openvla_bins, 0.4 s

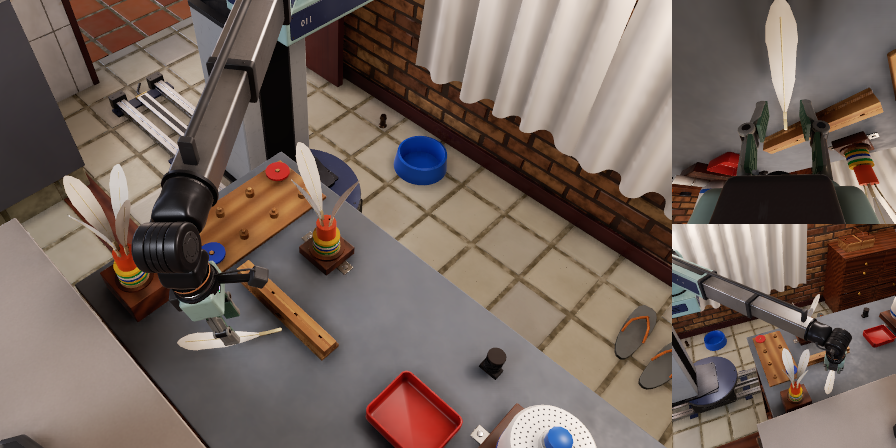R -174 165 977, 23 59 78, -10 -78 62, 38. Base. Camera 915, 1 -63 -78

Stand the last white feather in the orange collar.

129 138 141 126 130 126 102 128 128 128
